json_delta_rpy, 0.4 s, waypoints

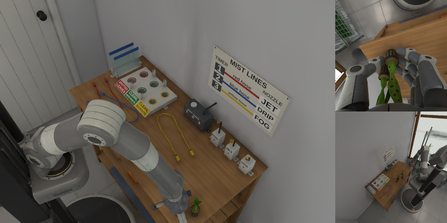R 466 -269 50, 14 -1 -99, 9 100 1, 34, tips 0 -28 176, 30 22 177, 0 29 178, -30 23 177. Camera 240 -674 1258, 25 59 -77, 92 -39 0

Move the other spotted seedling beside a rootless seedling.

{"arm": {"position": {"x": 0.2, "y": 0.1, "z": -0.2}, "grip": 0.28, "thumb": {"thumb_x": 0.0, "thumb_y": -5.2, "thumb_z": 0.1}, "index": {"index_x": 0.0, "index_y": 5.9, "index_z": 0.0}, "middle": {"middle_x": 0.0, "middle_y": 5.3, "middle_z": 0.2}, "ring": {"ring_x": 0.0, "ring_y": 5.7, "ring_z": 0.0}}}
